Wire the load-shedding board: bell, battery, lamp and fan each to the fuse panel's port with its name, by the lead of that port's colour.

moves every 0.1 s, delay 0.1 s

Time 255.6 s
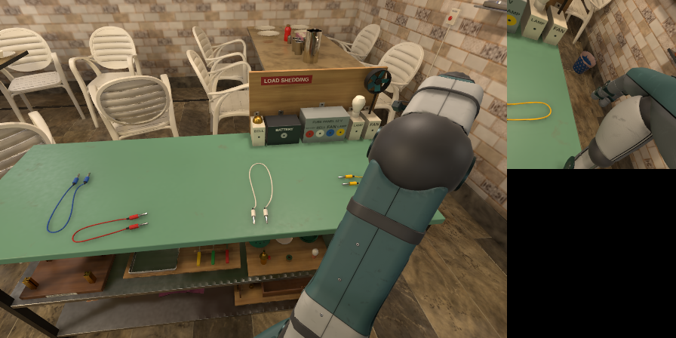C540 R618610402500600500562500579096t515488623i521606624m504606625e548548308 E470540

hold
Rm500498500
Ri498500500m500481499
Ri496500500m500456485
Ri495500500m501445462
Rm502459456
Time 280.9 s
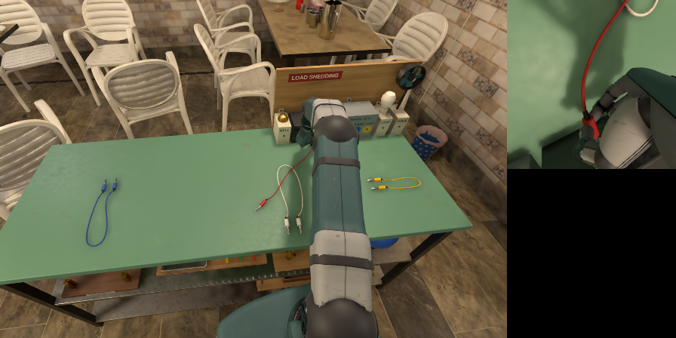C549 R563686453554563556434573481003t519533607i518557608m507545562e544594351 E485549

R500500502t500512494i503488493
R500500503
R500500505t500513494i503487493
R499500507t500515492i503485491m500500499
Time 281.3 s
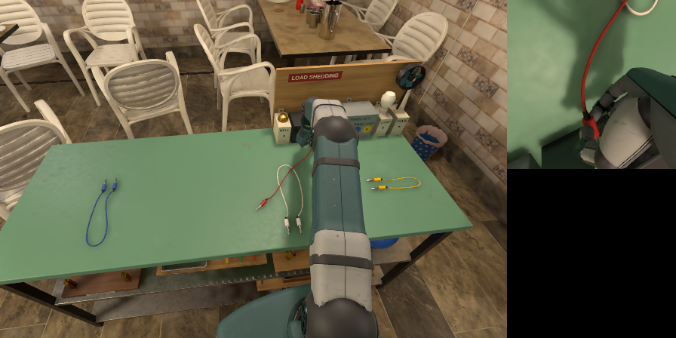C549 R563686453554563556434573481003t519533607i518557608m507545563e544595352 E485549

R498499510500500500500t501518490i504482489
R498499512t501520488i504480487
R499499514t501523485i505479484
R499499516t500525484i505477482
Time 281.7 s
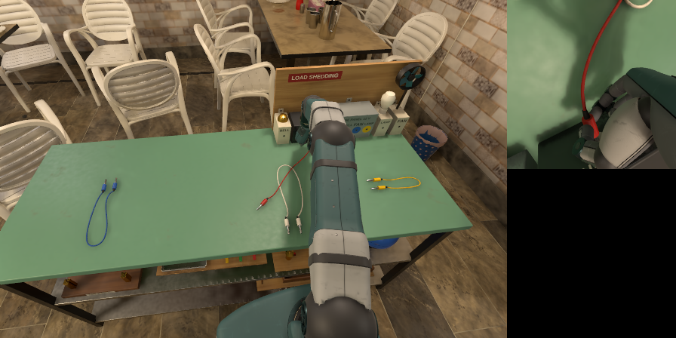C549 R563686456554563556434573481002t520534606i519557608m507545562e544600353 E485549

R499499515t500525483i505476480
R499499509
Rt501525482i505476482
hold
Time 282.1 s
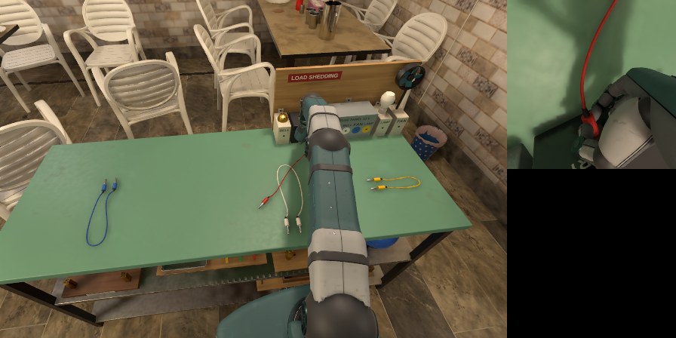C549 R562686460553564556434573480002t521534606i519557607m507545562e543606355 E485549

hold
R500499503t499520488i503481487
R500499500t499507497i501492497
R500499500t500499500i500501500
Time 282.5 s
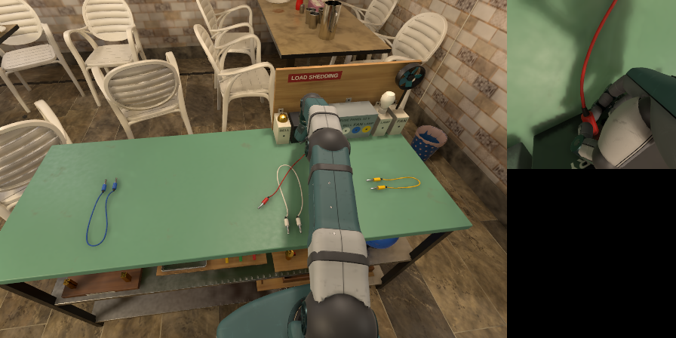C549 R562686460553563556434573480001t522535606i519557608m507545562e543605355 E485549

R500499500t500496501i500503499
Rt500495500i500505499
R500499500t497490500i499511499m500499505
R499497498t496493500i498509500m500499506
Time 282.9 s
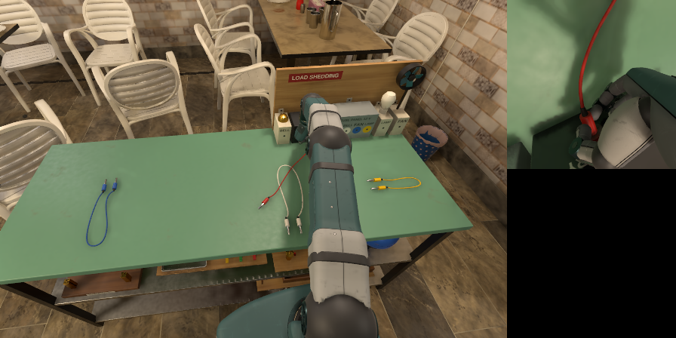C549 R563686459554563556434573481008t522530606i519561607m507545563e543604354 E485549

R497493495500500500500t496497500i498505500m500500507
R494489492t498501500m500500506
R492484488500499500500m500500505
R494480479500500500500m499499504
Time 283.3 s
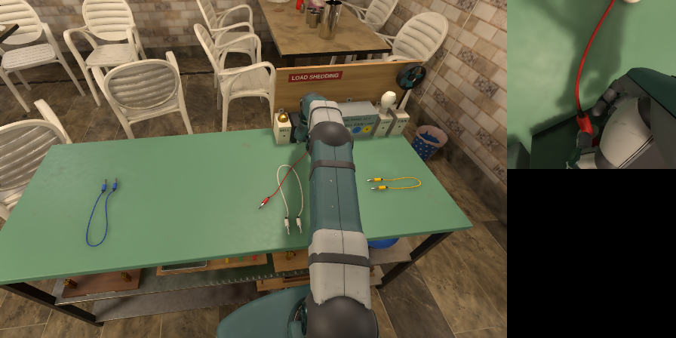C549 R561682457553563557434573481016t518525607i517568607m507544571e542595352 E485549

R497478471500502501500
R493482465501505502500t499500500m500500501
R486488462503509504500
R477493460505513506500
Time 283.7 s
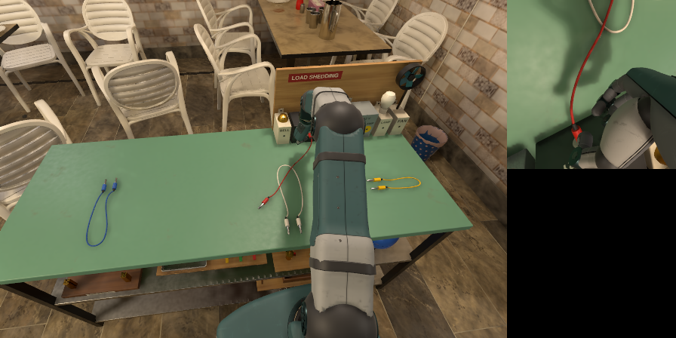C549 R559675446554563556433572484015t518526606i517568607m506543574e541581346 E485549

R470497458506516508500
R466501455507518510500
R464503453507518512500
R464504452506518513500
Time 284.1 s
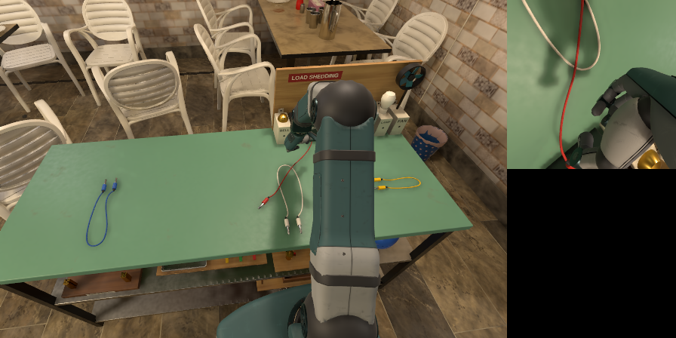C549 R548673428558564550424564506016t517526606i517568607m506543574e537564334 E485549

R464506452506517514500
R463508452506517514500
R464509453505516515500
R464511453505515516500
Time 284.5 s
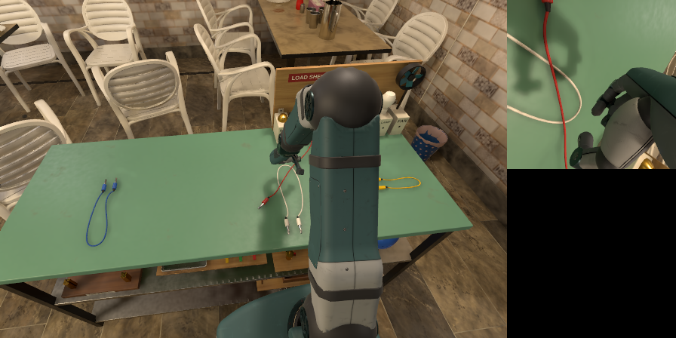C549 R533676407557571541418547533016t517526606i517568607m506544574e531555324 E485549

R465512453505514516500
R466513455504512516500
R469513459503511515500
R476512469502508512500
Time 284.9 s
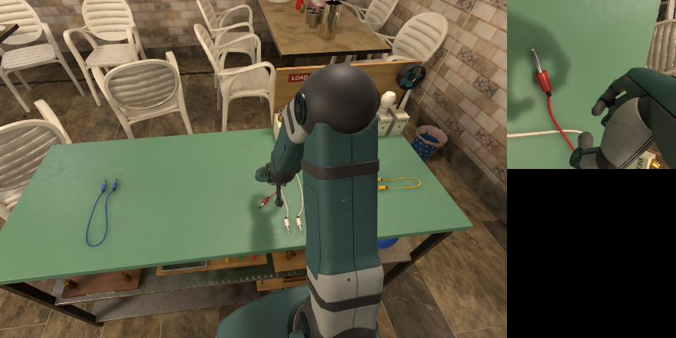C549 R517681385545582536419522554016t517526606i517568607m506544574e525550317 E485549

R484508479501505508500
R491504489500502504500
hold
hold
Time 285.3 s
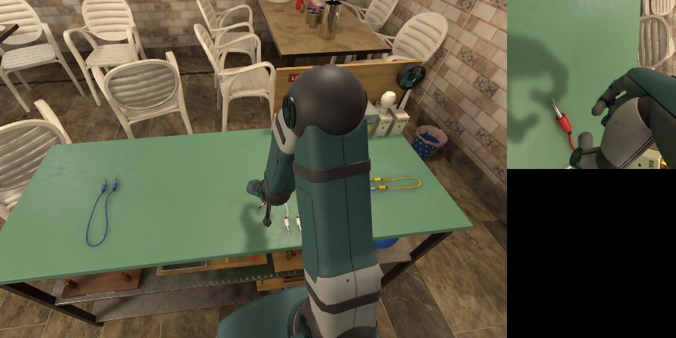C549 R511684377539586534420512559016t517526606i517568607m506544574e523551317 E485549

R500500500500500500500
R500500500
B501500499
B504500494
B509500487
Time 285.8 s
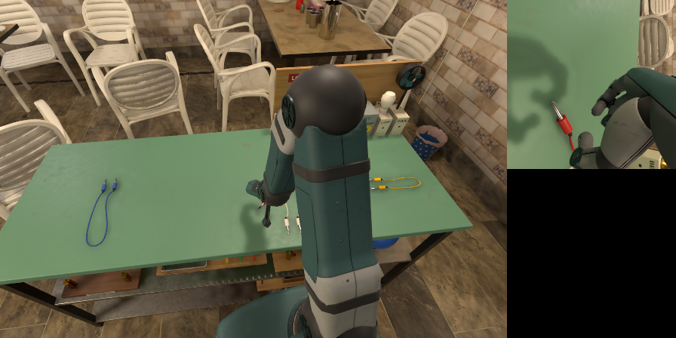C549 R511684377539586534420512559016t517526606i517568607m506544574e523551318 E485549

B509500485
hold
hold
hold
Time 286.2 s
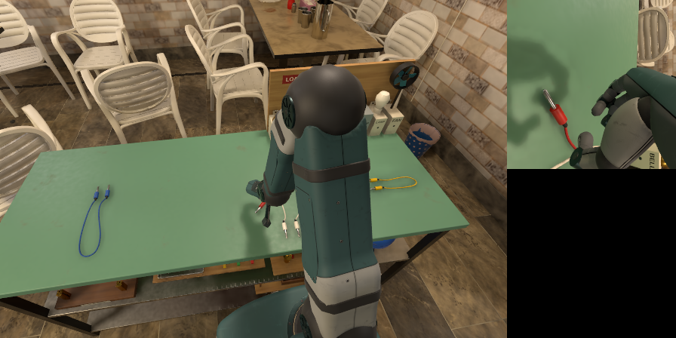C549 R511685377539586534420512559016t517526606i517568607m506544574e523551317 E485549

hold
hold
hold
R500505500501499500500t500503500i500497500
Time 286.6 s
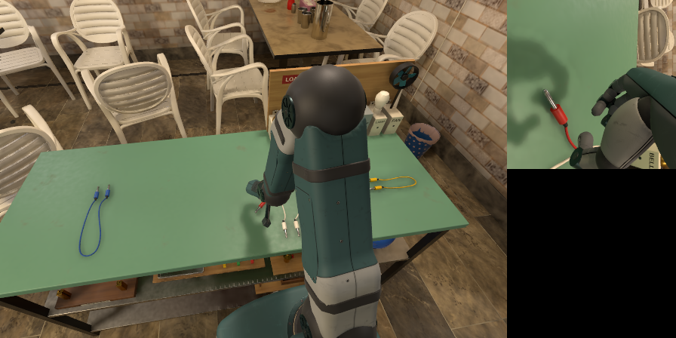C549 R511685377539586534420512559016t517526606i517568607m506544574e523551317 E485549

R499511500501498499500t500502499i500498499m500500499
R499517500502498499500t500502500i500498500m499500500
R499519500502498499500t500501500i500499500m500500499
R499518500t500499500i500501500m500500501
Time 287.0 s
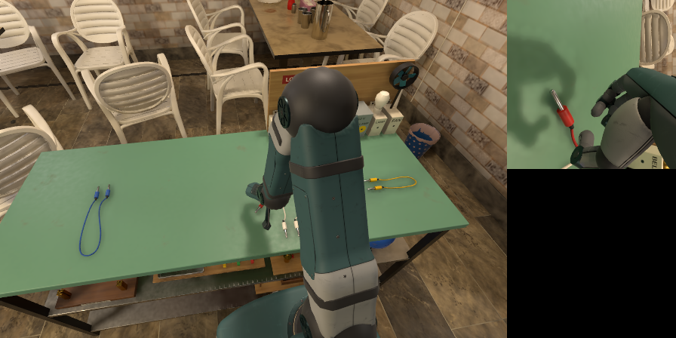C549 R511690377539584537419512558012t517528606i517566607m506543574e521556323 E485549

R499516500t500501499i500498499m500500499
R500512500t500499500i500500501m500500501
R500508500t500502500i500498500m500500499
Ri500498500m500500497
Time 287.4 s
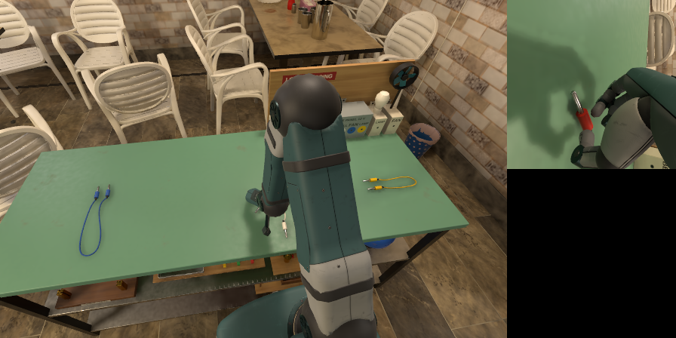C549 R511695377539584538419512557012t517528606i517566607m506543573e520559327 E485549

Rt501500500i500499500m500500501
Ri500501500m500500502
Rt500504500i500496500
hold
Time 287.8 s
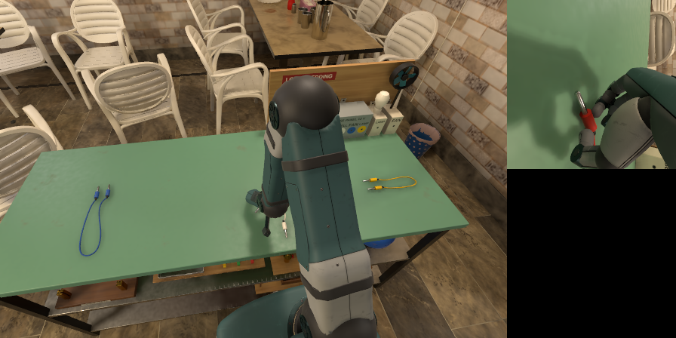C549 R511696377539584538419512557010t518529606i518565608m506543574e520560328 E485549

Rt500504500
Rt500503500i500495500
hold
Rt500498500i500495500
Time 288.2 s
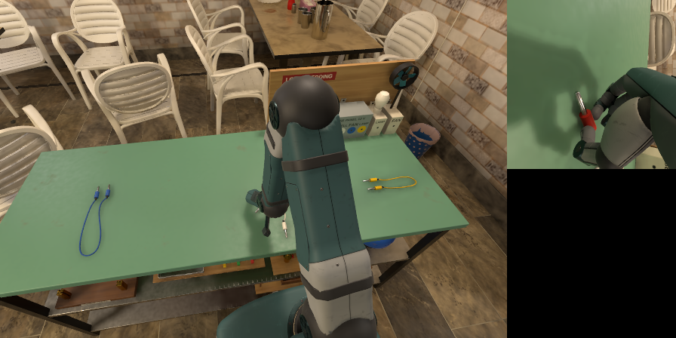C549 R511696377539584538419512557003t517534606i518559608m506543574e520560328 E485549

Rt500499499i500499499
Rt501501499i501499499m500500497
Ri500500499
Rt500503499i500498499m500500497
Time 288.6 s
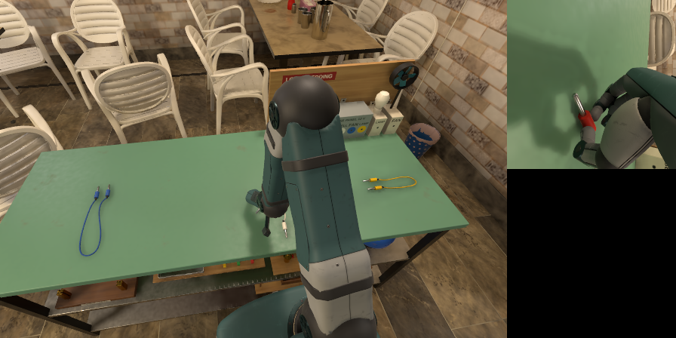C549 R511696377539584538419512557003t518533606i519558608m506543572e520560328 E485549

Ri500497499m500500497
Rm500500497
Rt500502499m500500497
R501500502499502501500
